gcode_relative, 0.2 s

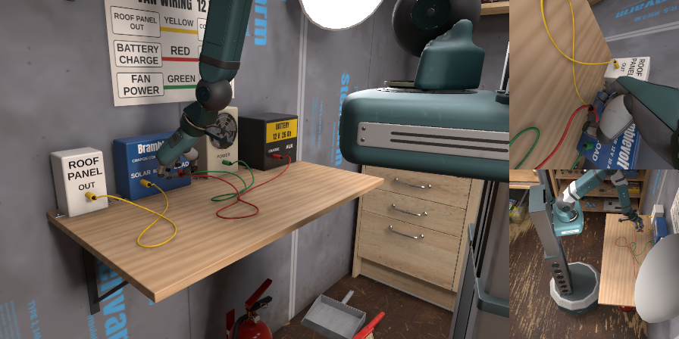R 575 -40 74, 26 -55 -79, 68 69 -25, 3, tips 19 33 107, 18 58 108, 7 44 65. Base. Camera 32 614 322, 44 -85 -27, -89 -46 1

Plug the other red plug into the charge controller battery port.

G91 G1 X9.9 Y9.6 Z-0.1 A-4.4 B7.2 C9.5 S0.0
M100 (middle) 0.0 0.0 -1.4
